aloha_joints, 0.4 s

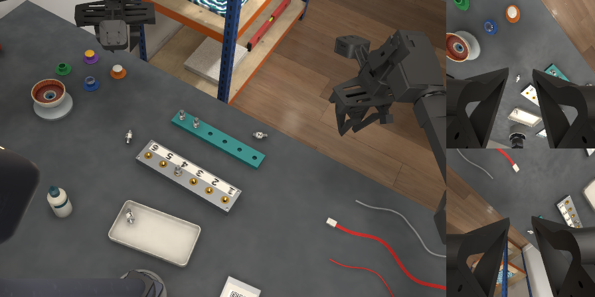R joints 31 13 74 8 95 -16, 401 -228 222, -11 10 -99, -73 66 15, 30. L joints 31 8 87 0 85 -117, 402 263 189, 1 0 -100, 53 -85 0, 33. Camera -163 -172 882, 52 17 -84, 41 -91 8
[0.547, 0.133, 1.521, -0.007, 1.479, -2.039, 0.49, 0.546, 0.223, 1.295, 0.145, 1.659, -0.281, 0.45]

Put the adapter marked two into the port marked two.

[0.547, 0.133, 1.521, -0.007, 1.479, -2.039, 0.49, 0.513, 0.405, 1.251, 0.404, 1.557, -0.816, 0.46]
